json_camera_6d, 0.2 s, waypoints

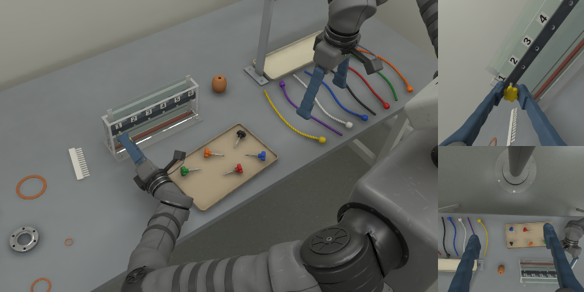R 232 -110 1064, -5 63 77, -68 54 -49, 124. L -255 -12 1318, -58 -65 50, 30 40 87, 24. Camera 1118, 5 -63 -77
{"right": {"position": [0.232, -0.110, 1.064], "rotation": [0.727, 0.551, -0.409, -0.685, 0.543, -0.486], "gripper": 0.124}, "left": {"position": [-0.255, -0.012, 1.318], "rotation": [0.760, -0.649, 0.034, 0.300, 0.398, 0.867], "gripper": 0.024}}

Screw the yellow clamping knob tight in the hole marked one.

{"right": {"position": [0.232, -0.110, 1.064], "rotation": [0.727, 0.551, -0.409, -0.685, 0.543, -0.486], "gripper": 0.124}, "left": {"position": [-0.255, -0.012, 1.317], "rotation": [0.750, -0.180, 0.636, -0.321, 0.742, 0.588], "gripper": 0.037}}
